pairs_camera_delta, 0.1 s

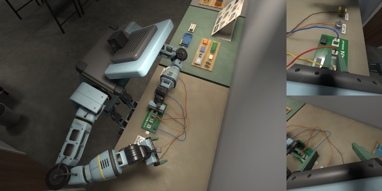R 93 292 833, 65 16 74, 33 82 -47, 110. L 64 162 1092, -30 91 28, -91 -36 22, 17. Base. Camera 1081, -3 -49 -87

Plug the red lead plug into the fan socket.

R: position x=+1 y=+0 z=+0 | L: position x=+0 y=+4 z=+7 rotation rx=+0.3 ry=-0.3 rz=-0.5 grip=-17 | base forward=+0 left=+0 turn_left=+0.0
